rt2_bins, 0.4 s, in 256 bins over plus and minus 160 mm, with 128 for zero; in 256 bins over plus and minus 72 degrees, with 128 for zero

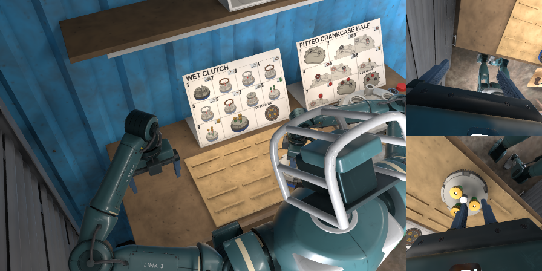R 380 -163 108, 0 -1 -100, -77 64 -1, 31. L 336 319 338, 0 -1 -100, 0 -100 1, 110. Base. Camera -271 389 1126, 65 -23 -73, -39 -92 -6

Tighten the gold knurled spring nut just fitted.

0 128 128 128 128 128 213 182 128 128 128 128 128 128 0 128 128 128
